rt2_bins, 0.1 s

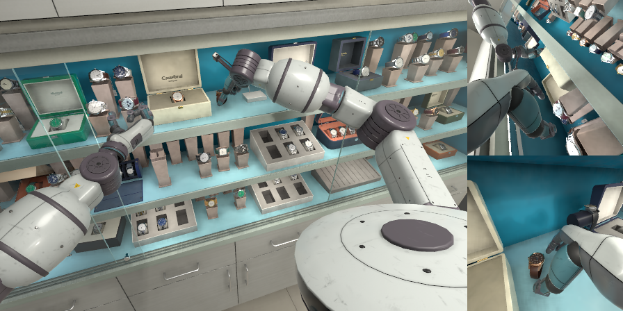R 946 -36 1389, 44 36 -82, 71 -70 8, 53, tips 22 8 154, 22 108 155, 8 54 93. L 791 325 1450, 94 21 28, -20 98 -7, 46, tips 22 -13 153, 21 -103 155, 9 -54 93. Camera 13 215 1768, 79 -23 -57, -30 -95 -4

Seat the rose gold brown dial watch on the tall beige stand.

0 130 130 127 128 128 128 141 128 128 128 128 128 128 128 128 128 128 129 128 128 128 128 157 128 128 128 128 128 128 128 128 128
